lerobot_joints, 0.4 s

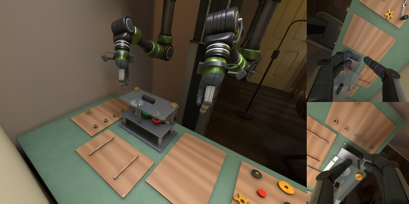R joints 1 -5 125 25 -87 145, 459 -180 181, 0 -1 -100, -77 -64 0, 27, tips 0 -22 145, 12 21 146, -12 21 146. L joints -13 -4 131 -22 -93 -153, 447 180 221, 0 0 -100, 92 38 0, 27, tips 0 23 145, 12 -21 146, -12 -21 147. Torso joints 728. Base. Camera 853 271 459, -69 -49 -53, -61 79 6
{"right_j1.pos": 0.6, "right_j2.pos": -4.8, "right_j3.pos": 124.6, "right_j4.pos": 24.5, "right_j5.pos": -87.4, "right_j6.pos": 145.2, "right_grip.pos": 21, "right_thumb_x.pos": 0.0, "right_thumb_y.pos": -22.4, "right_thumb_z.pos": 145.5, "right_index_x.pos": 11.5, "right_index_y.pos": 21.3, "right_index_z.pos": 146.3, "right_middle_x.pos": -11.5, "right_middle_y.pos": 21.3, "right_middle_z.pos": 146.3, "left_j1.pos": -12.5, "left_j2.pos": -3.8, "left_j3.pos": 131.2, "left_j4.pos": -21.5, "left_j5.pos": -92.8, "left_j6.pos": -152.6, "left_grip.pos": 21, "left_thumb_x.pos": 0.0, "left_thumb_y.pos": 22.7, "left_thumb_z.pos": 145.2, "left_index_x.pos": 11.5, "left_index_y.pos": -21.4, "left_index_z.pos": 146.5, "left_middle_x.pos": -11.5, "left_middle_y.pos": -21.4, "left_middle_z.pos": 146.6, "t1.pos": 728.2, "forward.pos": 0.0, "left.pos": 0.0, "turn_left.pos": 0.0}

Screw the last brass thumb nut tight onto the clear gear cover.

{"right_j1.pos": 11.6, "right_j2.pos": 2.4, "right_j3.pos": 106.0, "right_j4.pos": 30.1, "right_j5.pos": -83.4, "right_j6.pos": 127.4, "right_grip.pos": 21, "right_thumb_x.pos": 0.0, "right_thumb_y.pos": -22.1, "right_thumb_z.pos": 145.6, "right_index_x.pos": 11.5, "right_index_y.pos": 21.1, "right_index_z.pos": 146.3, "right_middle_x.pos": -11.5, "right_middle_y.pos": 21.4, "right_middle_z.pos": 146.2, "left_j1.pos": -12.6, "left_j2.pos": -3.8, "left_j3.pos": 131.2, "left_j4.pos": -21.5, "left_j5.pos": -92.8, "left_j6.pos": -152.6, "left_grip.pos": 22, "left_thumb_x.pos": 0.0, "left_thumb_y.pos": 22.5, "left_thumb_z.pos": 145.3, "left_index_x.pos": 11.5, "left_index_y.pos": -21.2, "left_index_z.pos": 146.4, "left_middle_x.pos": -11.5, "left_middle_y.pos": -21.2, "left_middle_z.pos": 146.7, "t1.pos": 728.2, "forward.pos": -0.1, "left.pos": -0.1, "turn_left.pos": 0.0}
